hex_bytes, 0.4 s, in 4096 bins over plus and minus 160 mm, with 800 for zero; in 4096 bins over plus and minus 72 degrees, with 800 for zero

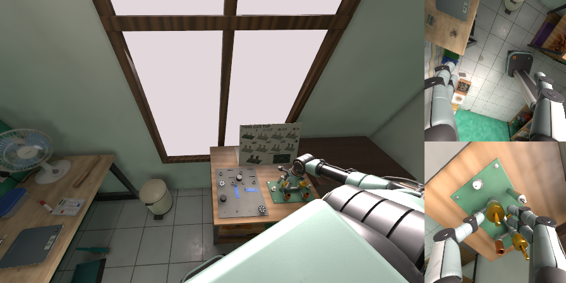R 433 764 398, 5 99 9, 48 -10 87, 37, tips 0 -27 145, 12 27 147, -12 27 147. L -554 340 26, 0 100 1, 90 -1 43, 126, tips 0 75 145, 12 -74 147, -12 -74 147. Base. Head -26 46. Camera 862, 0 72 70, 100 0 0

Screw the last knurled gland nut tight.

7EB8067F57FA879354B318007F080D800800800800800800800800800800800800000800800800800800800800800800800800800800800
